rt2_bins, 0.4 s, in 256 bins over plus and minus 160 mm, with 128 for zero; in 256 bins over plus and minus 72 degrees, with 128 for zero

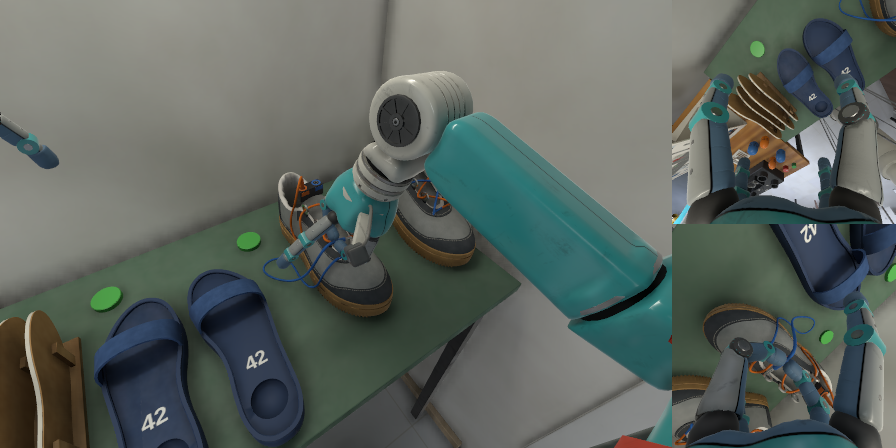R 380 -220 136, 31 21 -93, 95 -7 30, 1, tips 0 -6 110, 80 0 120, 0 8 110, -86 0 117. L 479 88 312, 0 0 -100, 0 -100 0, 126, tips 0 73 123, 73 0 123, 0 -73 123, -73 0 123. Base. Head -36 44. Camera 142 -48 463, 58 -42 -70, -59 -81 0

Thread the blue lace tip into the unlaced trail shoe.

0 130 122 129 128 125 144 254 128 128 128 128 128 128 128 128 128 128 128 128 128 128 128 128 128 128 0 128 128 128 128 128 128 128 128 128 128 128 128 128 128 128 128 128
